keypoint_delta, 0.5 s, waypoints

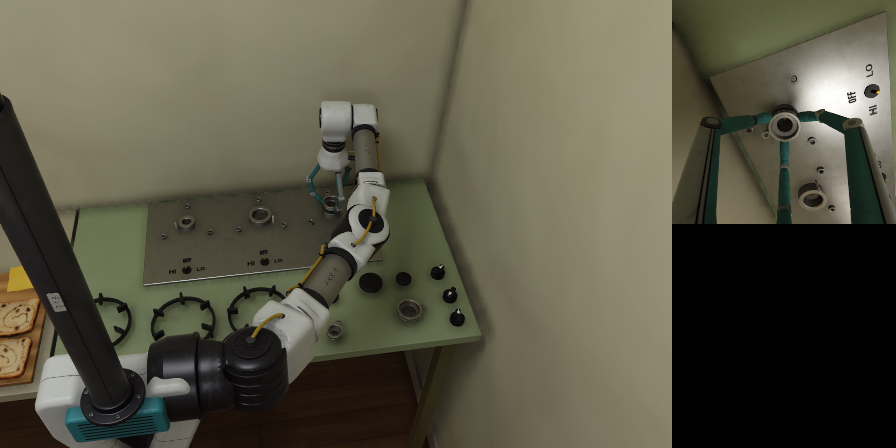R 21 1179 1162, 0 100 1, -63 0 -77, 43, tips 0 -27 198, 25 15 199, -25 15 199. Base. Camera 1227, 2 74 67, 100 -3 0

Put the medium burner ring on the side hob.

R500513500490499489509499512t500519495i471485489m530484488 B500500500
